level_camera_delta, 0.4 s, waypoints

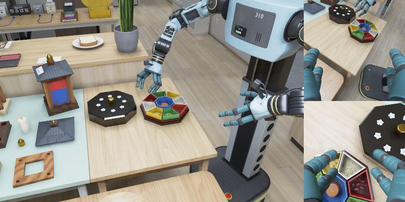R -28 666 1067, -37 80 -47, -78 1 63, 59, tips 19 -36 131, 19 39 131, -19 38 131, -19 -38 131. L 284 515 696, -54 54 64, 69 -15 71, 112, tips 19 66 131, 19 -66 131, -19 -66 131, -19 66 131. Base. Camera 1611, 0 57 82, 100 0 0

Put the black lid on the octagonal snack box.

R378500500503528499483t500508499i500489499m500490499r500511499 L500500500 B500500500
